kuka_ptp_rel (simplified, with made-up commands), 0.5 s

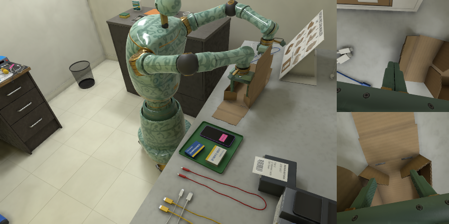R joints 124 17 -111 80 -98 93 129, 583 -76 76, 1 0 -100, -99 14 -1, 72. L joints 124 35 -118 74 141 -91 51, 625 250 67, -1 -8 -100, -14 -99 8, 0. Torso joints 191. Base. Camera 782 -1042 814, -42 62 -66, 87 48 -11

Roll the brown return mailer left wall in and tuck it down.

R: PTP_REL {A1 0.03, A2 0.11, A3 0.01, A4 0.17, A5 -0.02, A6 -0.04, A7 0.08}
R: GRIP(72.4)
L: PTP_REL {A1 -8.22, A2 4.37, A3 3.80, A4 -4.78, A5 -0.20, A6 3.95, A7 -10.49}
L: GRIP(5.0)
SET_base({forward 0.0, left -0.2, turn_left -0.06})
